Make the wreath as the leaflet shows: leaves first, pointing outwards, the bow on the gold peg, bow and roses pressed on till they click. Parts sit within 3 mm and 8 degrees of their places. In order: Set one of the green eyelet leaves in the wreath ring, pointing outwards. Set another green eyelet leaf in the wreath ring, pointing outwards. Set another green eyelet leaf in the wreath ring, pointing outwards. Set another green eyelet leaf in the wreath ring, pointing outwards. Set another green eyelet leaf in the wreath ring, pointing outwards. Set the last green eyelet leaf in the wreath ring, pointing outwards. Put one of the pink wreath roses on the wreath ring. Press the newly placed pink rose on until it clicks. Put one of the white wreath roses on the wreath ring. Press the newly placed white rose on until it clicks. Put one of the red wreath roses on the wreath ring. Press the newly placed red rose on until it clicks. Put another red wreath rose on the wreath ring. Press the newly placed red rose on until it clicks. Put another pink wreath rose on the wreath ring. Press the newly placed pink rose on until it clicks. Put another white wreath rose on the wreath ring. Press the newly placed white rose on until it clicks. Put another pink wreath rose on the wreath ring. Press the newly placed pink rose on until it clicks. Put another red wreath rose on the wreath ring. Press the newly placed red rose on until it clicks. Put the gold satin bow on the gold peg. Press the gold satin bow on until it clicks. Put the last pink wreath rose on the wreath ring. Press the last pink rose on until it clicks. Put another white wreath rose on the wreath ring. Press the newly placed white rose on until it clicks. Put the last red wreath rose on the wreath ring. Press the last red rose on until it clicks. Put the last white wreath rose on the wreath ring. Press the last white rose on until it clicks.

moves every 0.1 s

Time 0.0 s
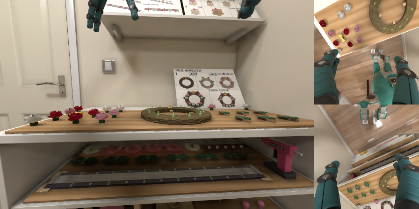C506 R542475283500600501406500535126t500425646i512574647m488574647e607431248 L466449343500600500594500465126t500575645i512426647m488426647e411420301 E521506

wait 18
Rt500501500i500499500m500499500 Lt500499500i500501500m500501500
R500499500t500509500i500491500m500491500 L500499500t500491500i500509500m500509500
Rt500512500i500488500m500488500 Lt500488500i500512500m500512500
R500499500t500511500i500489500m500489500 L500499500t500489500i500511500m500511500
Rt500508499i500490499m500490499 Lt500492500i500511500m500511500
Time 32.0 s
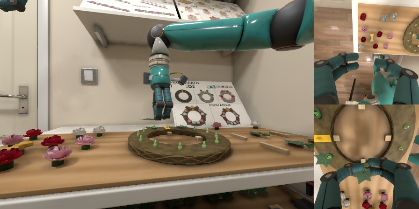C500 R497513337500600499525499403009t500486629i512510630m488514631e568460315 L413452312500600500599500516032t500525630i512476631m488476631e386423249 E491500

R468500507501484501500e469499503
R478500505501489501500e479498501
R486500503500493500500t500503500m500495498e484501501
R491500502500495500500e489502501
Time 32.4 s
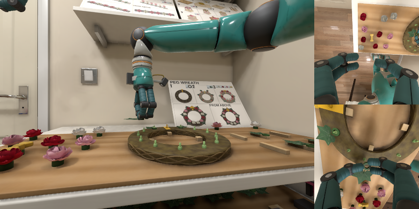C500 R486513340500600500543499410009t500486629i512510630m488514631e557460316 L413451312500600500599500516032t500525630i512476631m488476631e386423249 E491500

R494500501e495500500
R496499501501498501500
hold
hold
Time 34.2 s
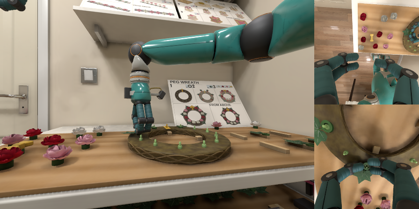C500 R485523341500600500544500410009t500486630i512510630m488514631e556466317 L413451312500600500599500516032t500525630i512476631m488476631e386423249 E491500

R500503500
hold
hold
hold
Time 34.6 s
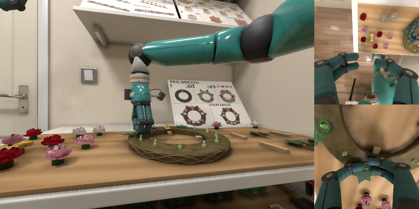C500 R485524341500600500544500410009t500486630i512509630m488514631e556466317 L413451312500600500599500516032t500525630i512476631m488476631e386423249 E491500

Rt500502499m500497499
Rt500500499m500499500
Rt500498500i500502500m500502500
Rt500497500i500503500m500503500
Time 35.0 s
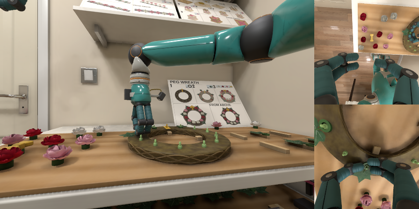C500 R485524341500600500544500410010t500485630i512510630m488515632e556466317 L413451312500600500599500516032t500525630i512476631m488476631e386423249 E491500

Rt500495500i500507500m500505499
Rt500495500i500508501
Ri500507501
hold
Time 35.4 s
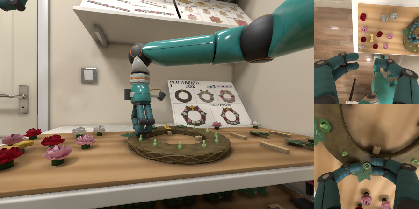C500 R485524341500600500544500410021t500480630i512517630m488519631e556466317 L413451312500600500599500516032t500525630i512476631m488476631e386423249 E491500

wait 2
Ri500501500
R500499500
hold
R500498500
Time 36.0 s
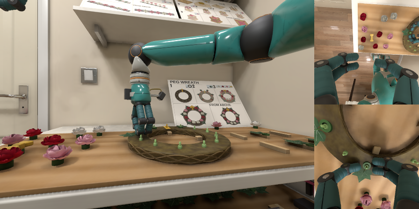C500 R485524341500600500544500410023t500479630i512519630m488519631e556466317 L413451312500600500599500516032t500525630i512476631m488476631e386423249 E491500

R500496500
R500494500
R501490500500501500500
R503483501
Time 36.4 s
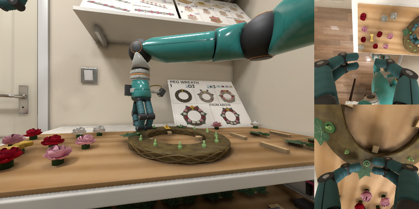C500 R485520341499600500544501410023t500479630i512519630m488519631e556465317 L413451312500600500599500516032t500525630i512476631m488476631e386423249 E491500

R513482501500505499500e510488498
R529486502499512499500e525489497
R545492503499518500500e541493495
R555497504500521500500e550497492
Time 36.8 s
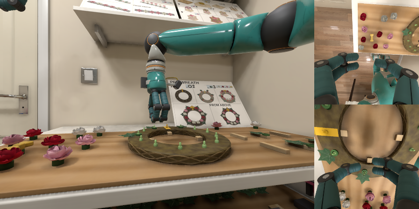C500 R500515342500600500525500403023t500479630i512519630m488519631e567461315 L413451312500600500599500516032t500525630i512476631m488476631e386423249 E491500

R558499504500522500500e551496488
R558501504499523500500
R558500504500523500500
R558500504500523499500
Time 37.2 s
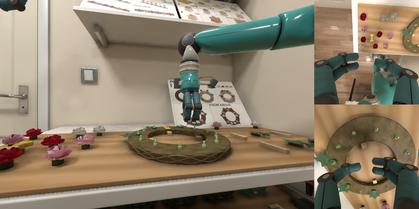C500 R526515344499600501490500401023t500479630i512519630m488519631e589460308 L413451312500600500599500516032t500525630i512476631m488476631e386423249 E491500

R558500504499523499500
R558500504499523500500e538497475
R558500505500523500500e535494473
R558500505500523499500
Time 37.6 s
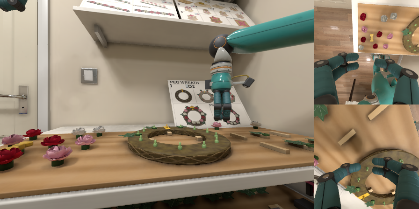C500 R551515345500600500456500410023t500479630i512519630m488519631e606458297 L413451312500600500599500516032t500525630i512476631m488476631e386423249 E491500

R558501504500522499500
R558500504500522500500
R557500504500523500500
R555500504500522500500
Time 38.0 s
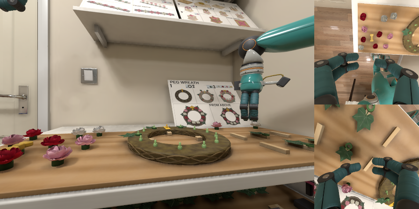C500 R577515347500600500428500431023t500479630i512519630m488519631e618458286 L413451312500600500599500516032t500525630i512476631m488476631e386423249 E491500

R545500504500518500500
R531500503500512499500
R517500502500507499500
R507500500
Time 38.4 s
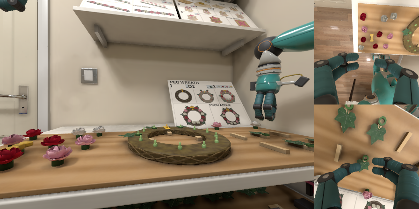C500 R589515348500600500418500443023t500479630i512519630m488519631e622458280 L413451312500600500599500516032t500525630i512476631m488476631e386423249 E491500

R501500500
hold
hold
hold
R500506501500503500500
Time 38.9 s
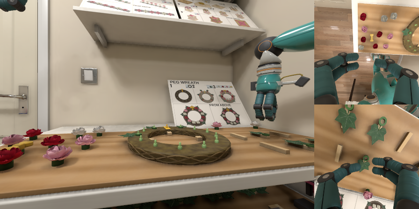C500 R589515348500600500417500444023t500479630i512519630m488519631e622458280 L413451312500600500599500516032t500525630i512476631m488476631e386423249 E491500

R500514501500505500500
R500520501499506500500
R500522502500506500500e499502502
R500521501
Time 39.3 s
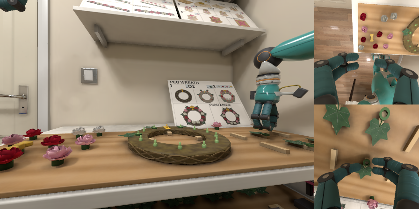C500 R589524349500600500413500451023t500479630i512519630m488519631e621459281 L413451312500600500599500516032t500525630i512476631m488476631e386423249 E491500

R500515500
R500509500
R500503500
hold
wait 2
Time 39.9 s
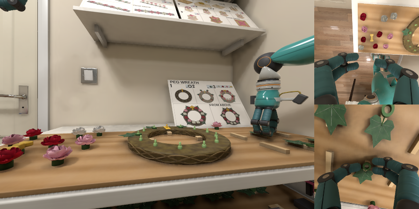C500 R589527349500600500413500451023t500479630i512519630m488519631e621460282 L413451312500600500599500516032t500525630i512476631m488476631e386423249 E491500

R500500500t500505499i500496500m500496500
R500501500t500506499i500495500m500495500
Rm500495500
Rt500503500i500495500m500495500
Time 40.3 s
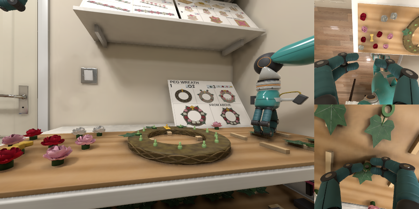C500 R589527349500600500413500451013t500485629i512515630m488515631e621460281 L413451312500600500599500516032t500525630i512476631m488476631e386423249 E491500

Rt500502500i500495500m500495500
Rt500498500i500500499m500499500
Rt500500498i500500499m500498498
Rt500501498
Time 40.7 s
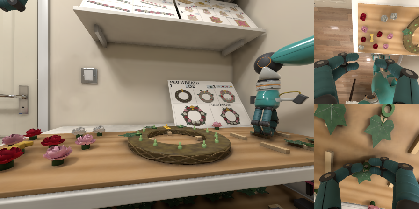C500 R589527349500600500413500451012t500484629i512513630m488513631e621460282 L413451312500600500599500516032t500525630i512476631m488476631e386423249 E491500

Rt500504499i500498500m500497499
R500499500
R500490500m500497499
R498479500500501500500i500498500m500496498
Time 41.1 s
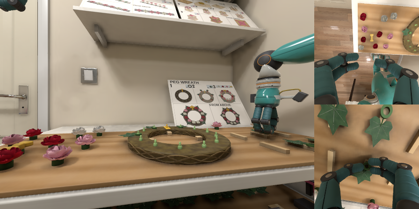C500 R589524349500600500413500451010t500485629i512511630m488514631e621460281 L413451312500600500599500516032t500525630i512476631m488476631e386423249 E491500

R491468500500507500500m500495498
R481464500499515500500
R469475500499524500500
R460491501499532500500
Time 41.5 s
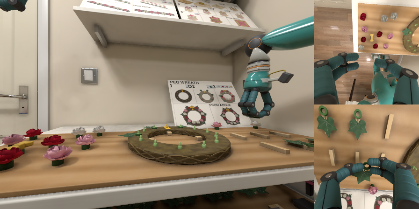C500 R579512349500600500403500477009t500485629i512510630m488514631e619457284 L413451312500600500599500516032t500525630i512476631m488476631e386423249 E491500

R456499501500535500500e483498520
R455501501500536500500e481496520
R455500500500536500500
R455500500499536500500
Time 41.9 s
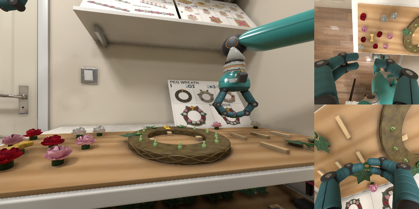C500 R559512349500600500405500530009t500485629i512510630m488514631e611456293 L413451312500600500599500516032t500525630i512476631m488476631e386423249 E491500

R457500501499535500500
R460500500500532500500
R469500500500526500500
R478500500500518500500
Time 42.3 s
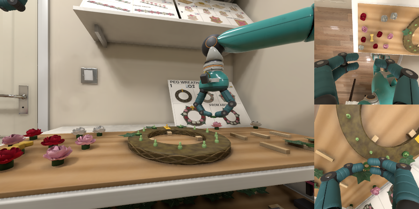C500 R543512349500600500426500567009t500485629i512510630m488514631e601457301 L413451312500600500599500516032t500525630i512476631m488476631e386423249 E491500

R486500500500512500500
R491500500500508501500
R495500500500504501500
R497500500500502500500
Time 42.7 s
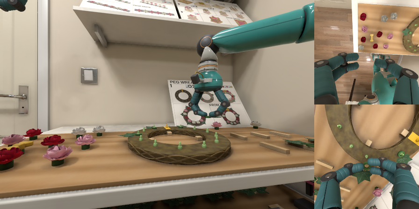C500 R539512349499600500433500575009t500485629i512510630m488514631e599457303 L413451312500600500599500516032t500525630i512476631m488476631e386423249 E491500

hold
Rt500503499i500499500m500494497
hold
hold
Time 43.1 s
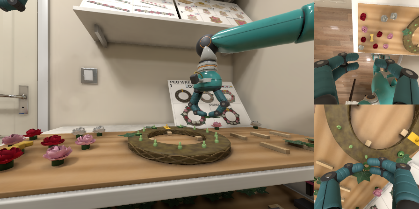C500 R539512349500600500434500575009t500485630i512509630m488513631e598457303 L413451312500600500599500516032t500525630i512476631m488476631e386423249 E491500

hold
R500504500e501499499
R499509499e500500500
R499513499500501500500e502502499
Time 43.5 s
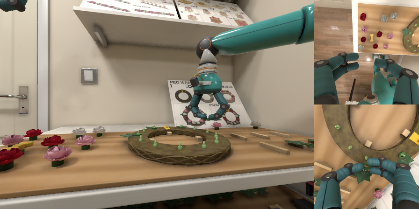C500 R539515349500600500434500575009t500485630i512509630m488513631e598457303 L413452312500600500599500516032t500525630i512476631m488476631e386423249 E491500

R499516499
R500515499
R500512499
R500510500
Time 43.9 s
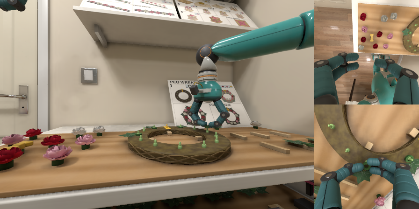C500 R539521349500600500434500576009t500485630i512509630m488513631e599459303 L413451312500600500599500516032t500525630i512476631m488476631e386423249 E491500

R500508500
R500507500
R500506500
R500505500
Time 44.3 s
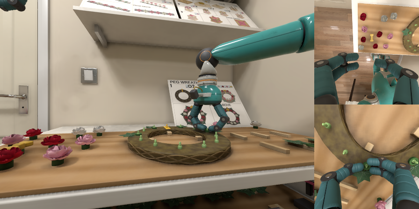C500 R539524349500600500434500576009t500485630i512509630m488513631e599460303 L413451312500600500599500516032t500525630i512476631m488476631e386423249 E491500

R500503500
hold
hold
Rt500502499m500497499
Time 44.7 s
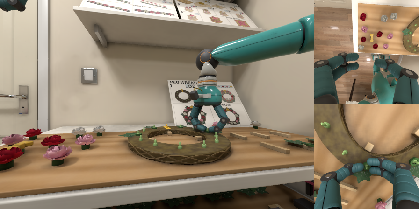C500 R539524349500600500434500576009t500485630i512509630m488513631e599460303 L413451312500600500599500516032t500525630i512476631m488476631e386423249 E491500

Rt500500501m500499500
Rt500498500i500502500m500502500
Rt500497500i500503500m500503500
Rt500495500i500505500m500505500
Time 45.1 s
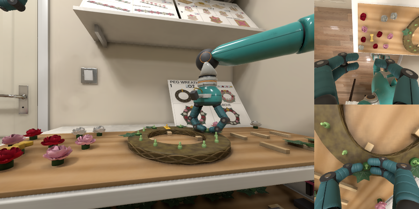C500 R539524349500600500434500576013t500483630i512511630m488515632e599460303 L413451312500600500599500516032t500525630i512476631m488476631e386423249 E491500

Rt500495500i500508501m500505500
Rt500497499m500504499
Ri500505500m500502499
Ri500503500
hold
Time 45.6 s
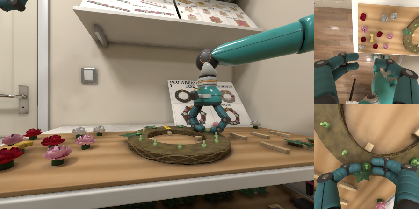C500 R539524349500600500434500575023t500479629i512519630m488519631e599460303 L413451312500600500599500516032t500525630i512476631m488476631e386423249 E491500

hold
R500499500
hold
R500498500
R500496500
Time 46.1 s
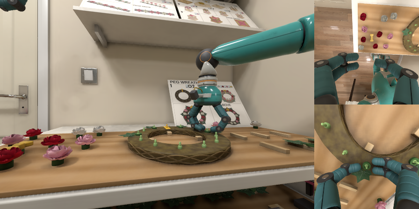C500 R539524349500600500434500575023t500479629i512519630m488519631e599460303 L413451312500600500599500516032t500525630i512476631m488476631e386423249 E491500

R500494500
R501490500
R502485499500499500500
R508484496500494500500
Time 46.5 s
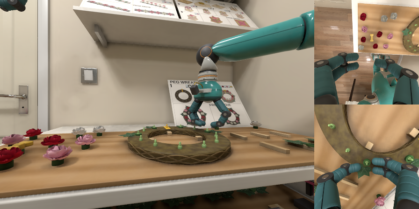C500 R539519348500600500434500575023t500479629i512519630m488519631e599459303 L413451312500600500599500516032t500525630i512476631m488476631e386423249 E491500

R518485491500487500500
R528489486500480500500
R536495482500475500500
R541500480500473500500
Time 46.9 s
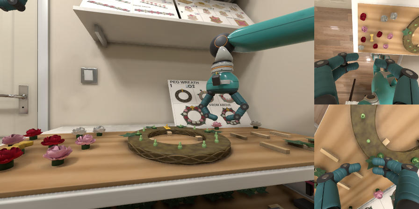C500 R551515343500600500416500554023t500479629i512519630m488519631e609457295 L413451312500600500599500516032t500525630i512476631m488476631e386423249 E491500

R542501480500472500500e530494467
R542500479500471500500
R541500479500471500500
R541500480500471500500
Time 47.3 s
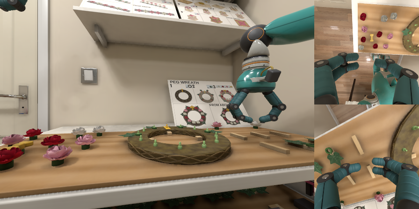C500 R567515335499600500402499519023t500479629i512519630m488519631e621455280 L413451312500600500599500516032t500525630i512476631m488476631e386423249 E491500

R541500480500471500500
R540500480500472500500
R537500481500473500500
R531500485500478499500
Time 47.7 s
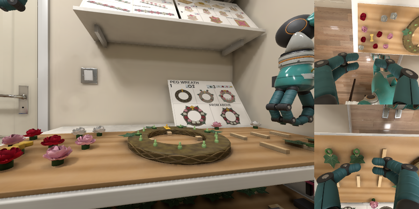C500 R587515325499600500404499472023t500479629i512519630m488519631e629453263 L413451312500600500599500516032t500525630i512476631m488476631e386423249 E491500

R521500490500485499500
R511500495500492500500
R504500498
hold
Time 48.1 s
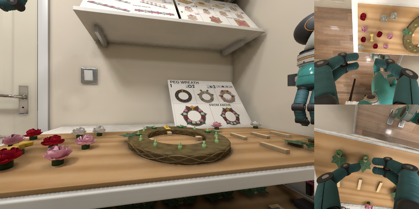C500 R593515322500600500409500458023t500479629i512519630m488519631e631453257 L413451312500600500599500516032t500525630i512476631m488476631e386423249 E491500

hold
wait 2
R501507501500497500500
R501514501500495500500
R501520501499495500500
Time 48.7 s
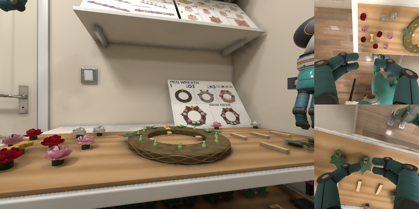C500 R593518322500600500411500455023t500479629i512519630m488519631e631453258 L413451312500600500599500516032t500525630i512476631m488476631e386423249 E491500

R501522501499495500500
R501520501
R501516500
R500509500
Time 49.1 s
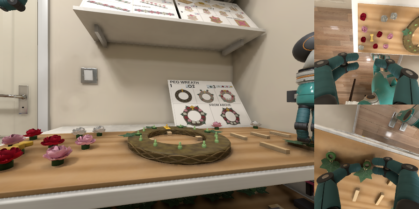C500 R593526322500600499413499451023t500479629i512519630m488519631e631454259 L413451312500600500599500516032t500525630i512476631m488476631e386423249 E491500

hold
hold
hold
R500500500t500506500i500495500m500495500
hold
